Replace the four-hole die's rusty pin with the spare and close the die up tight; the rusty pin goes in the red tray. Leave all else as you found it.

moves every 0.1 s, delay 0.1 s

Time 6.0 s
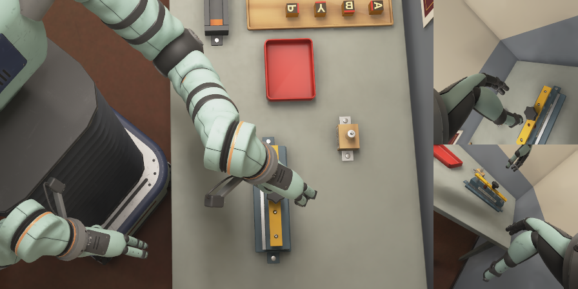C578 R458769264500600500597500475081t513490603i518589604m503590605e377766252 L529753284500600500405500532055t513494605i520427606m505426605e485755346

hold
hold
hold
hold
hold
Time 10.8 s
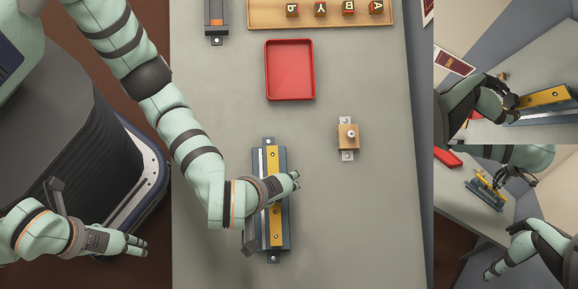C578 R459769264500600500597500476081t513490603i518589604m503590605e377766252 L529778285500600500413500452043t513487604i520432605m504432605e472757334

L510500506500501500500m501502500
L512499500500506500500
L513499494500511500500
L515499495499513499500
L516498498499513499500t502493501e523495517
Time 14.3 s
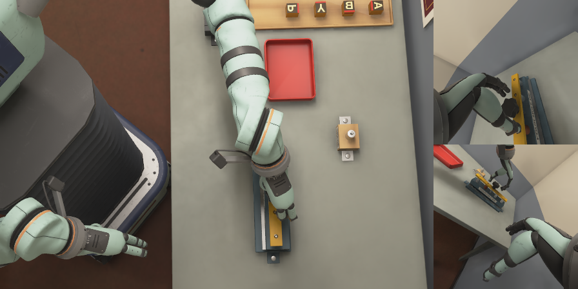C578 R458769263500600500597500476081t513490603i518589604m503590605e377766252 L529778284500600500450500587057t507503603i520433605m505433605e500744375

Lt502486501
hold
Lt500496500
L498499499
L499499493
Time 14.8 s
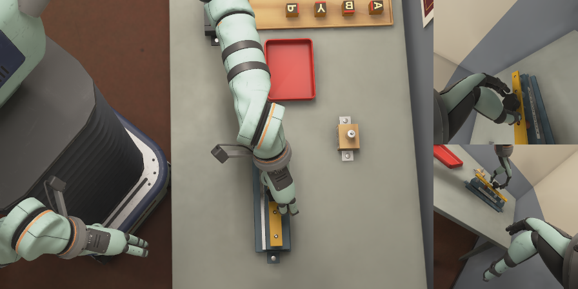C578 R459769264500600500597500476081t513490603i518589604m503590605e377766252 L530778285500600500450500586043t513489605i520433605m505433605e501744376

L501499487500501500500
L498499484500506500500
L495498484500511500500
L497498484499513500500t501492499
L501498485499513500500t500489499
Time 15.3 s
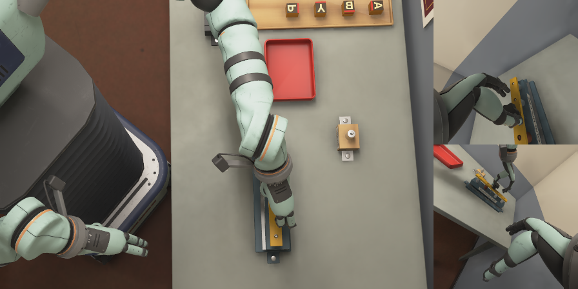C578 R459769264500600500597500476081t513490603i518589604m503590605e377766252 L529778279500600500457500590050t513496605i520433605m505433605e502743371

L506497489500514500500t498488499
L510498494500514500500t495489499
L511499501500514499500t493493499
L510499506500514499500t492498500
L507499511499514500500t492502500
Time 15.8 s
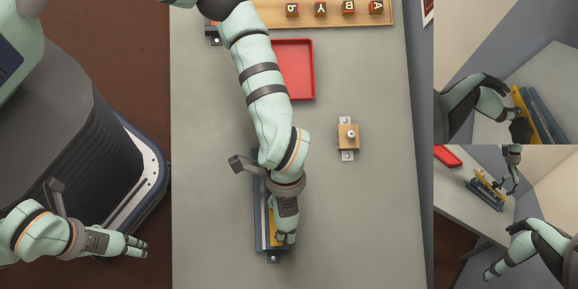C578 R459769263500600500597500475081t513490603i518589604m503590605e377766252 L532778274500600500482500598035t517481603i520433605m505433605e506739366

L502499514499514500500t494506501
L496499515500514500500t496510501
L491499515500514500500t500513502
L486499513500514500500t503515502
L482498509500513500500t508513502
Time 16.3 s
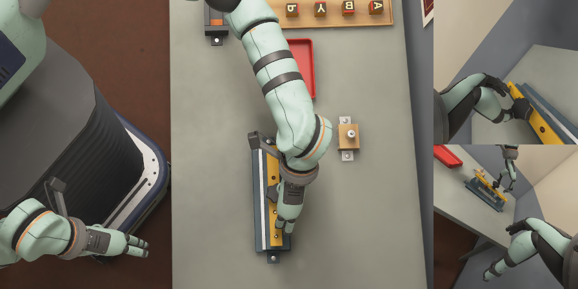C578 R459769263500600500597500476081t513490603i518589604m503590605e377766252 L533778279500600500508500600034t504480603i520433605m505433605e507737369

L480498503500513500500t512508501
L481498496500513500500t512502501
L484498491500514501500t510497501
L489498488500514501500t507493501
L494498487500514500500t504490500
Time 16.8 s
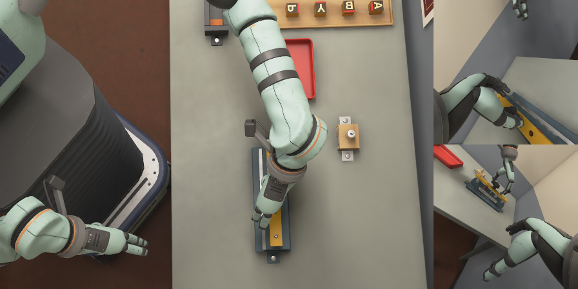C578 R459769264500600500597500476081t513490603i518589604m503590605e377766252 L524778281500600499533500595053t514499604i520433605m505433605e507737369

L499498488500514500500t500489500
L504498491500514500500t497489500
L508498494500514500500t494492500
L511499500500514500500t492497500
L511500506500514499500t491502500
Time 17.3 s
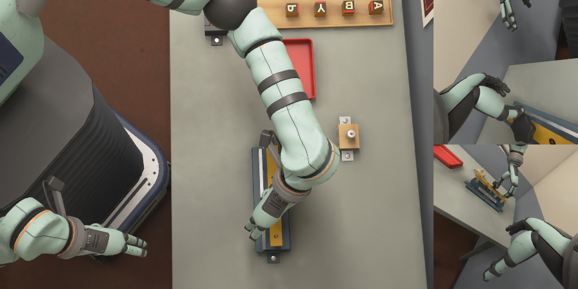C578 R458769264500600500597500476081t513490603i518589604m503590605e377766252 L524777275499600500556501583037t524483604i520433605m505433605e509734358

L509500512500514499500t489507501
L506500517500514500500t488512501
L502500520500514500500t492517502
L497500521500514500500t497521502
L491500519500513500500t504520502
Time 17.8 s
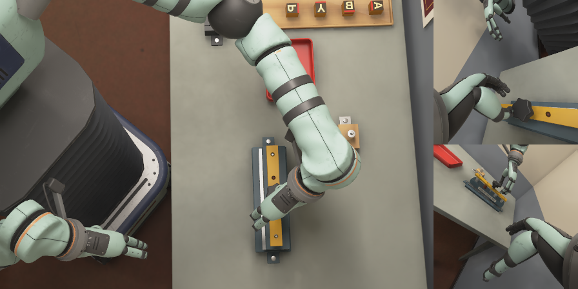C578 R459769263500600500597500475081t513490603i518589604m503590605e377766252 L528777279500600500575500566030t504476602i520433605m505433605e510731355

L489500515501512500500t510514502
L500498508500508500500t514505502
L513497502t514499501
L511498499t508494501
Lt502491500
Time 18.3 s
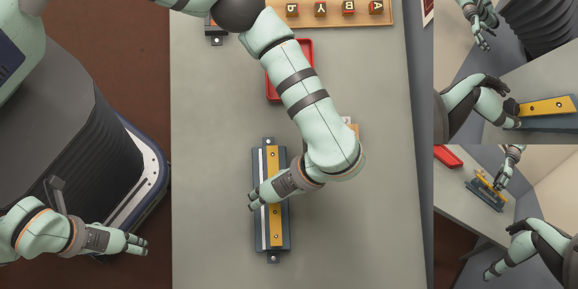C578 R459769264500600500597500476081t513490603i518589604m503590605e377766252 L529777285500600499585500552052t511498604i520433605m505433605e511730356

hold
L499498501t498495500
hold
hold
L499498500500511500500t500495500i500505500m500505500
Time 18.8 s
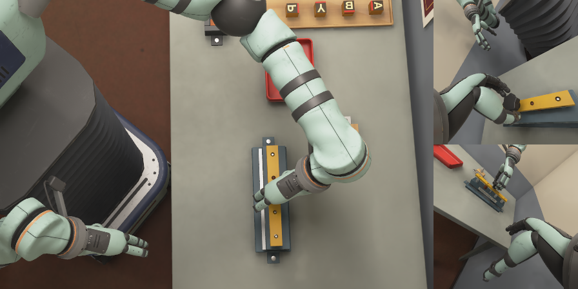C578 R459769264500600500597500476081t513490603i518589604m503590605e377766252 L530777285500600499585500552043t513489605i520433605m505433605e511729355

L499499499500521500500t500490500m500510500
L499499499501519500500t500490500i500505500m500505500
L499498500501514499500t500496500i500505500m500505500
Lt500502500i500505500m500501500
L498498501500499500500t500485496i499507498m500508497
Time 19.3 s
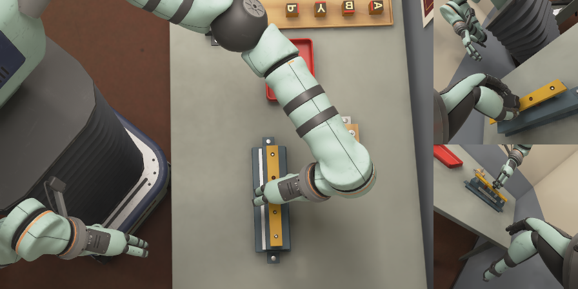C578 R459769263500600500597500476081t513490603i518589604m503590605e377766252 L530777285500600500596500527031t513483605i520439605m505439605e512726347

L499498501500487500500t502468488i499513496m499515494
L500498501500474500500t504460482i498517494m499518492
L499498501500461500500t504463484i498516495
L498498500500452500500t504465485
L498498500500449500500t504467487i498515496m499517494
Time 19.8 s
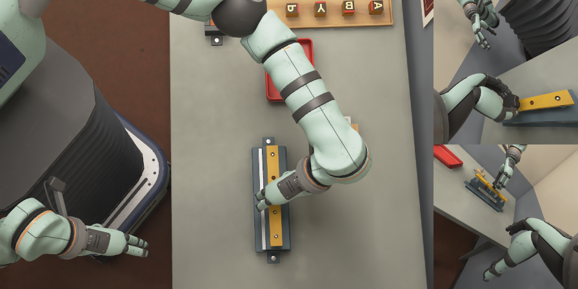C578 R459769264500600500597500476081t513490603i518589604m503590605e377766252 L530777285500600501580500560027t512480604i520441605m505441605e511730357

L499498501499448500500t504472490i499513497m500514495
L499498501499449499500t503476492i499510497m500512496e488512533
L499499500500449500500t503480494i500509498m500511497
L498499500500448500500t502483495i499508498m500510497e488513513
L498498500500448499500t502484496i499507498m500509497
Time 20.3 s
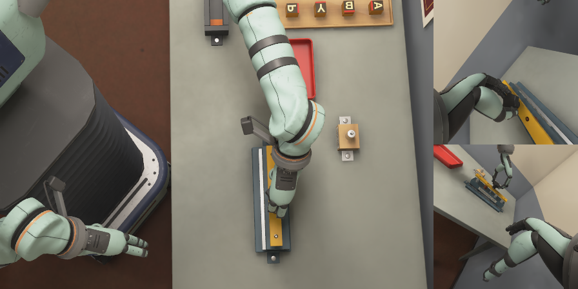C578 R459769264500600500597500476081t513490603i518589604m503590605e377766252 L530777285500600501496499600028t512481604i520441605m505440605e507736376

L498498500500448499500t502485497i499507499e483524490
L498498500499448500500t503484496m499510497
L498499500500448500500t503480494i499509498m499512496
L498498500501448499500t503479494
L498497500501448499500t503478493i499511497
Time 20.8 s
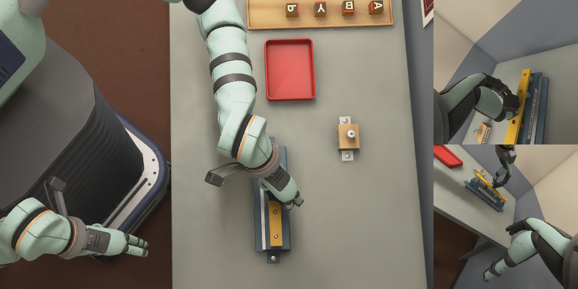C578 R459769264500600500597500476081t513490603i518589604m503590605e377766252 L530777285499600499415499552028t512481604i520440605m505440605e497749369

L499496500501448499500t503477492m500513495
L499495500501448499500t503476492i499511497
L498494500501449499500
L497496500501455500500t502475492i499511497m500513496e471491444
L497497500502463500500e485485458
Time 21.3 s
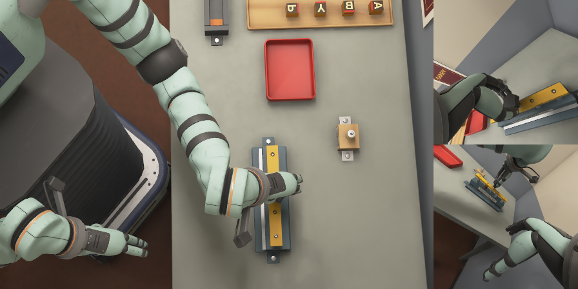C578 R459769264500600500597500476081t513490603i518589604m503590605e377766252 L530776285500600498409499458028t514481604i520441605m505441605e476757339

L498497500502478499500
Lt502476492
Lt501477493i498510498m499512496
Lt501478494
Lt501479494m499511496
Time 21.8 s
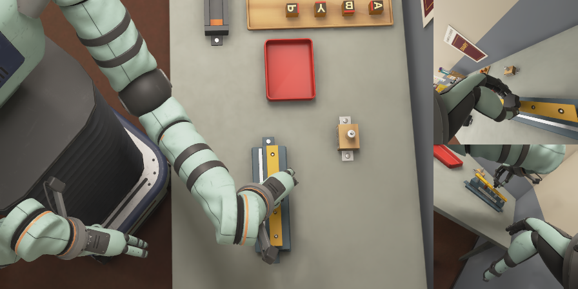C578 R459769263500600500597500476081t513490603i518589604m503590605e377766252 L530775285500600500429500429028t514481604i520441605m506441605e472753327

Li499509498
R503499501t500505501i500495501m500494500 L500496501500501500500t501481495m500510497
R510499504500499500500t500511501i500489501m500489500e510497495 L501490503500503500500e506500504
R518499507500498500500t500511501i500488501m500488500e519493486 L505488511500506500500e510503512
R526500510500497500500t500512500i500488500m500488500e526489483 L513491521500509500500e512506522
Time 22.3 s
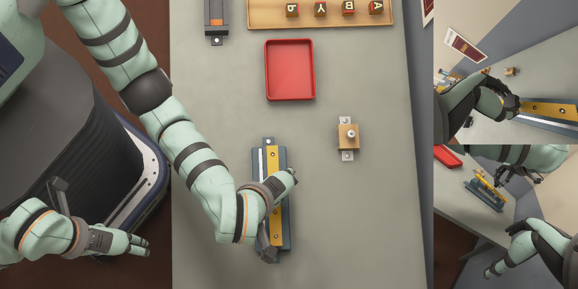C578 R461769264500600500597500476077t513494604i518583605m503584605e379765251 L530774285500600500428500431028t514481605i519441605m505441605e473753328

R534500512500496500500t500511500i500489500m500488500e533485481 L520495531500511501500e518508533
R539499514500495500500t500505500i500499500m500496500e539479478 L525499540500513501500t501480494m499511496
R542500515500495499500t500512500i500493500m500496500e541476481 L528502546500515500500
R543500515500495499500t500502500i500498500m500498500e542470482 L530502547500515500500
R543500515500495499500t500504500i500496500m500495500e543465483 L529501547500515500500t501478493i499510497m500512496
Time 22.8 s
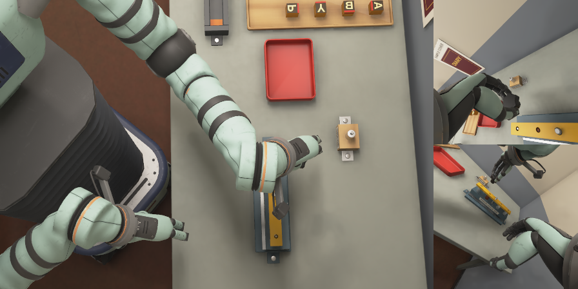C578 R480770270499600500599500483050t513508605i518571606m503571605e398756241 L542772303500600500414500449028t514481604i519441605m505441605e484756349

R543499514501496499500t500507499i500496499e540470495 L529501546499516500500t501477493i499511497
R543499514501495499500t501522496i500487498m500493499 L529501546499516500500
R543499514501495499500t500503500i500497500m500498500 L528501546500516500500t501476492m500512495
R542500514501495499500t500493500i500503500m500501500 L527506544500516500500
R542501514500496499500 L526514541500518500500
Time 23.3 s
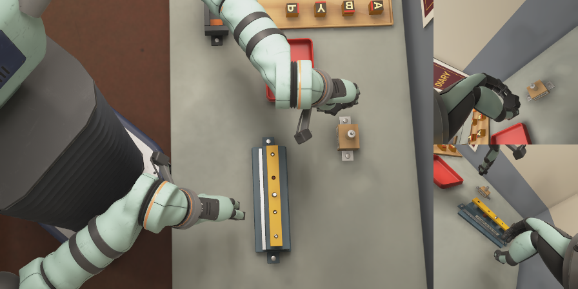C578 R505771278499600500600501492025t513524603i518560605m504564605e420741241 L559774328500600500403500477028t513481604i520441605m505441605e496746384

R541503514500496499500i500504500e531473523 L521523534499518500500t501477493
R537506513500495499500e530467521 L514534524499518499500
R530509509500496498500e524470521 L507536513500515499500
R521512506501497498500e517478521 L502531505500511499500
R511516503e511487517 L499524500499507500500t500479494i499510498m500511497
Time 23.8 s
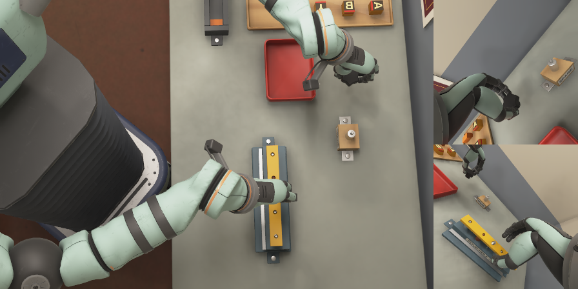C578 R527774285499600499600501500042t513512604i518567605m503567605e436726253 L570789344500600500400500510028t513481604i520441605m505441605e495739400

R503519501e506495513 L498516499
R499517500t500505500i500495500m500495500e503498510 L498508499t500489498i500505499m500506498
R498513500e502499509 L498503500t501500500i500500499m500501500
R498508500t500505500i500495500m500495500e502500507 Lt501501500i500499500m500500499
Rt500504500i500496500m500496500 Lt501501500i500498500m500498500
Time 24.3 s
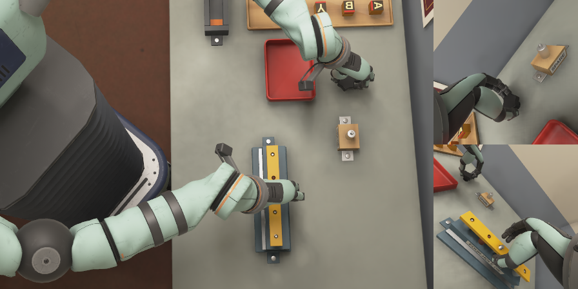C578 R530784285500600500600500502036t513515604i518563605m504563605e439722259 L570798344500600500401500516029t512482605i520441605m506440605e494741399

Rt500499500i500500501m500499500 Lt500501500i500498501m500498500
Rt500508499i500494499m500497499 Lt500502500i499497500m500497500
Rt500500501i500499500m500499500 Lt500508500i500493500m499493500
Rt500505500i500495499m500498500 Lt500506500i500495500
Rt501513497i500491498m500494499 Lm500497500
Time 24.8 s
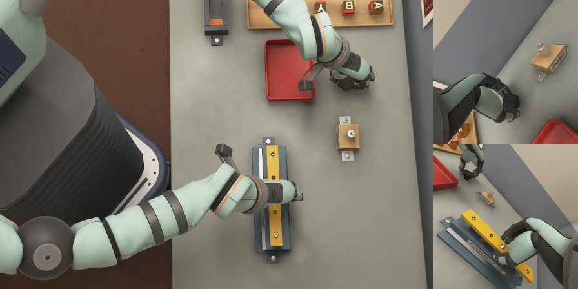C578 R530785285500600500600500502026t513520604i518558605m504559605e439722259 L570798345500600500401500516037t513485605i520436606m506436605e493741399

R497498499t500499500i500501500m500500501 Lt500501500i500499500
Ri500504501
Ri500505501m500503501
hold
Rt500499500i500501500
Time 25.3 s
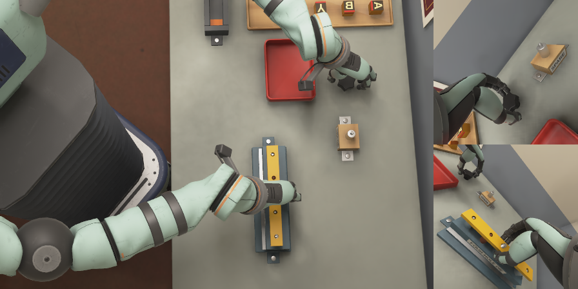C578 R530785285500600500600500502027t513519604i518559605m504559606e439723259 L570798344500600500401500516044t513490605i520433606m506433605e493741399

Rt500503501i500496500m500496500 L499497500
Rt500505501i500494500m500494500 L499490500
Rt500505500 L499482499t500497500i500502500m500502500
R498498499499499500500t500502499i500499499m500499499e503495501 L498474500t500494499i500503499m500503499
Rt501508497i500496498m500498498e503493500 L498470500t500498500i500501500m500501500
Rt501516495i499491497m500495497 L499474500
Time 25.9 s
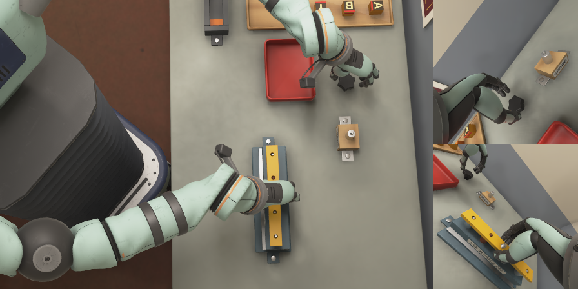C578 R530785285500600500600500503020t513522605i518555605m504555606e440722259 L570792344500600500401500516041t513487605i520434605m506434605e494739401

R498497500t502524491i499485495m500492497 L499481500
R498495500t504534484i499478491m500487495e502494500 L499489500
R498493500t504534483i499477490e503492499
R498490500m501487495e503492497
R498487500t504531485i498479491m501488495e503491495
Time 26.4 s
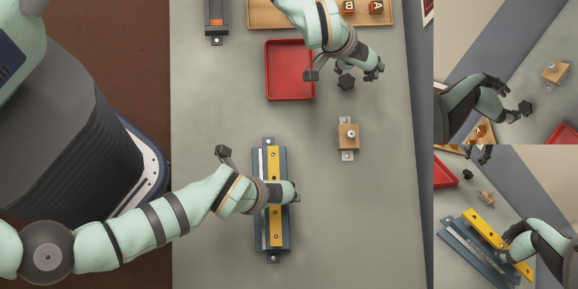C578 R530784285500600499600500503016t513525604i519554605m503554605e440719258 L570784344500600500401500516041t513487605i520434606m506434605e496736403

R498486500t503528487i495483493m501489495e503490496
R498485500t504524490i495487495m500491496e502490496
R497489500t504520493i496490497m500493498e501494498
Rt504517494i499491497e501498501
R498497500t503515495i499491497m500494498
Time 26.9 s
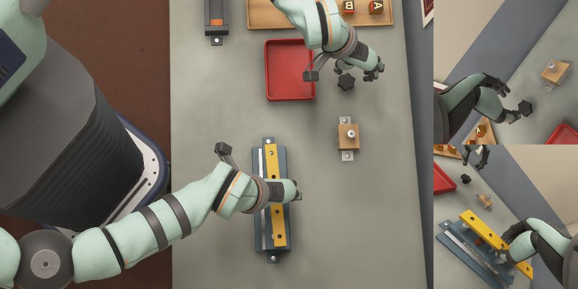C578 R530779285500600499600500503017t512525604i518553605m504554605e441715254 L570784344500600500401500516041t513487605i520434606m506434605e496736403

Rt502513496i499491497
R498496501 L498497499500501499500t500498500i500503500m500503500
R494492503t501514496i500490497e501494496 L496490497500504499500t500495500i500505500m500505500
R488489507t501517494i500488496e501491489 L492484492500506500500i500505500
R479490514t501519493m500493497e498493486 L484483482500508500500t500496499i500502499
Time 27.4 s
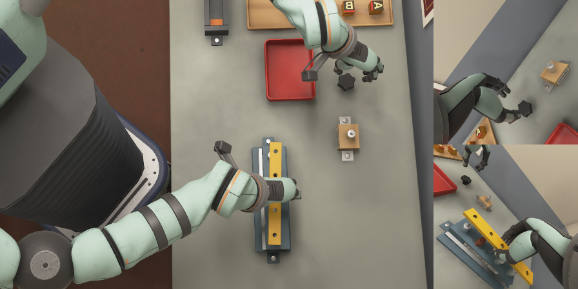C578 R529778286500600499600500503017t514524604i517554605m503554605e442713253 L570783344500600500402500518037t513486605i520436606m506436605e496735403

R470493522501501500500i499487495e497497486 L477485471500510500500t501486497i499507499m499507498
R464495527t501520493 L472489464500510500500t500497500i500502500m500502500
R460498529i500486495 L468494460500510500500t500492499i500505500m500504499
R459499531t501521492i500486495 L467495458500511500500t499506501i501497500m500497501
R459500532m501493497 L467496459500511500500
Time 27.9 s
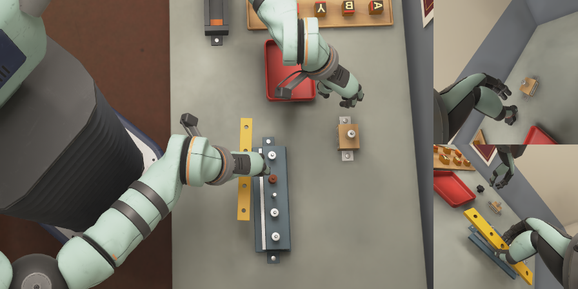C578 R514775298501600500600499502017t514525604i517554605m503554605e439712245 L557777328500600500406500535022t513477604i520442605m505442605e497736400

R459502531e500506506 L467496459500511501500
R461504530t501520493i499487496 L467496458500511501500
R465505527 L467497458499510500500
R471505522 L468499460499510500500
R479504516t501519493 L473504466500509500500
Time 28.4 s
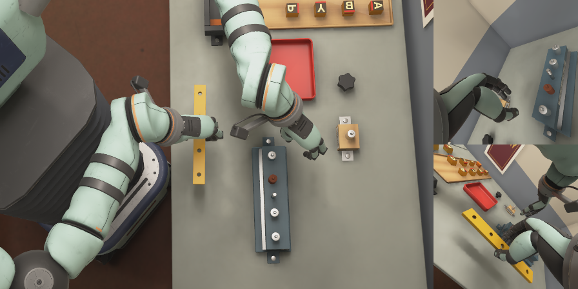C578 R493778315500600500600499502017t513525604i517554605m504554605e439717248 L539776305500600500416500554030t512481604i520439605m505440605e498742388

R486502510t501518494i500488496m500493497 L479511474500508500500t500497500i500502500m500503500
R492500506t501517494i500489496m500494497 L487518485t500492500i500507500m500508500
L494522494t500496500i500504501m500503500
Rt500516495m500494498 L497520499500501500500t501489497i499505499m500505498
Rt501517494 L498515500t500499500i500501500m500502500
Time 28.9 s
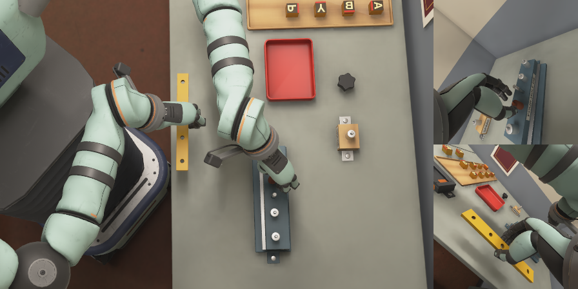C578 R487780320500600500600500502017t513525604i518554605m503554605e438720250 L530784293500600500422500563020t512477604i520444605m505445605e496748380

Rt501519494i499488496m500493498 L499507500t500498500i500505500m500504500
Li500503501m500503501
Lt500498501i500504500m500503500
Lt501494499i499504499m500503499
Lt502481493i498510496m500509495
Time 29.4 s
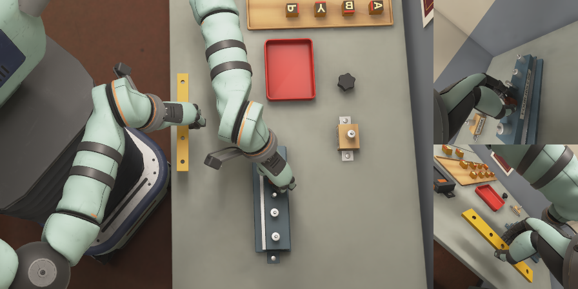C578 R487780320500600500600500502017t513525604i517554605m503554605e438720250 L530788293500600500423500563013t513474604i520448606m505448605e495749380

Rt501517494i500489496 Lt503474488i498513495m499513494
Lt502479491i498511496m499511495
R499498500 Lt502481492
Lt501483493m500509496
Lt501485494i499509497m501508497
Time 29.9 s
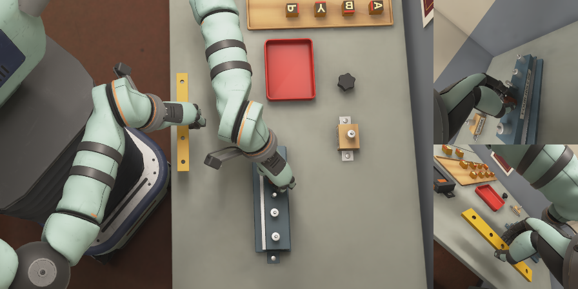C578 R487780320500600500600500502017t512524604i518554605m503554605e438720250 L530788293500600500423500563007t513470603i520450605m504451604e495749380

Lt500487495m501507497
Lt500489496i499507498m501506498
L498495500t500491497i499505498m500505498
L498491500t500492497m500504498
L498486500t500496499i499503499m500503499
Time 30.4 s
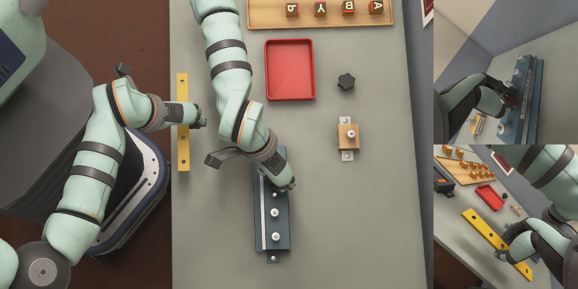C578 R487780320500600500600500502017t512524604i518554605m503554605e438720250 L530788293500600500423500563008t513471604i520450605m505450605e495748380

L498483500
L499481500499499500500t500494498
L499479502498498501500t500491497i499504499m500504498
L500478508496496502500t500490497
L502477518494494503500t500489496i499505498m499505497
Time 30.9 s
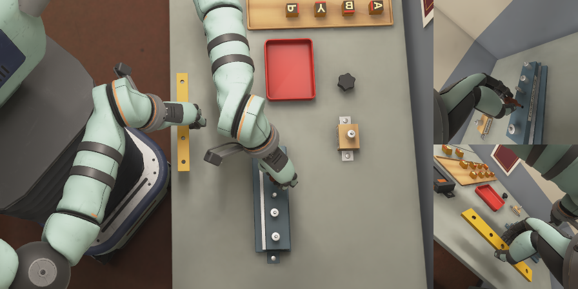C578 R487780320500600500600500502017t512524604i518554605m503554605e438720250 L530779294499600499422500562009t513472604i520450605m506450605e496747381

L504482530493494504500t501488496i499506498m499506497
L506490542492493504500
L507496550492492504500t501487496i499507498m500507498
L508498552492493504500t501486495m500507497
L508499552492493504500
